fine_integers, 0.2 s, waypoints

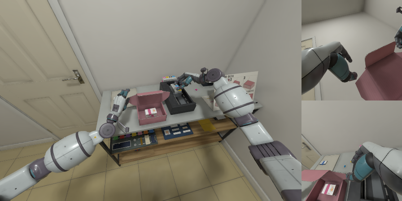R 775 -204 239, -10 73 -68, 99 12 -2, 28, tips 22 25 153, 22 91 154, 8 54 93. L 658 153 245, 94 -21 -26, -24 14 -96, 28, tips 21 -25 153, 22 -92 155, 9 -54 93. Base. Head 0 45. Camera 149 0 699, 71 0 -70, 0 -100 0
77533,-20356,23853,-16174,-18063,-6888,2781,2157,2459,15341,2200,9113,15450,848,5445,9311,65769,15315,24490,-11918,16171,-11610,2773,2150,-2492,15297,2166,-9170,15487,859,-5440,9265,0,0,0,-21,7806

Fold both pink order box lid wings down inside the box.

77544,-20394,23954,-16173,-18073,-6897,2756,2154,2483,15340,2100,9115,15465,839,5374,9309,66489,16834,24202,-13362,16916,-11962,2745,2149,-2507,15296,2146,-9199,15438,856,-5456,9243,13,-9,1,-30,7805
